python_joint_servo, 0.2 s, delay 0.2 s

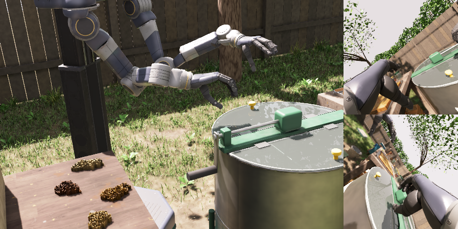R joints -40 35 73 99 32 -73 -88, 599 -196 1006, 66 5 -75, 59 58 55, 44, tips 15 17 124, 21 76 125, 4 77 125, -12 77 122, -28 79 109. L joints -14 32 28 85 48 -58 -56, 658 112 1054, 59 -39 -71, -59 39 -71, 96, tips 15 12 123, 21 -106 124, 4 -106 125, -13 -107 122, -28 -104 102. Torso joints 630. Camera 920 -1381 1488, -37 84 -40, 92 38 -6
right.servo_j([-0.691, 0.619, 1.281, 1.729, 0.553, -1.268, -1.531])
right.gripper.move(0.044)
right.move_thumb(0.015, 0.017, 0.124)
right.move_index(0.021, 0.076, 0.125)
right.move_middle(0.004, 0.077, 0.125)
right.move_ring(-0.012, 0.077, 0.122)
right.move_little(-0.028, 0.079, 0.109)
left.servo_j([-0.240, 0.563, 0.486, 1.479, 0.835, -1.009, -0.983])
left.gripper.move(0.096)
left.move_thumb(0.015, 0.012, 0.123)
left.move_index(0.021, -0.106, 0.124)
left.move_middle(0.004, -0.106, 0.125)
left.move_ring(-0.013, -0.107, 0.122)
left.move_little(-0.028, -0.104, 0.102)
torso.move(0.630)

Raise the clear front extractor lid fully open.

right.servo_j([-0.685, 0.669, 1.100, 1.655, 0.395, -1.261, -1.640])
left.servo_j([-0.240, 0.563, 0.486, 1.479, 0.834, -1.009, -0.982])
